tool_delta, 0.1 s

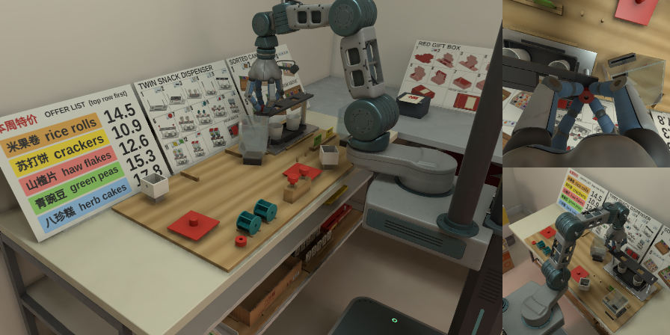R 51 439 1309, 0 100 0, -92 0 -38, 21, tips 0 -20 155, 20 0 156, 0 20 155, -19 0 155. Base. Camera 607, 1 45 89, 100 -2 0

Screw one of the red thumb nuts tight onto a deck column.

R500500501500501559485t500510495i483501492m499479488r521501488 B500500500
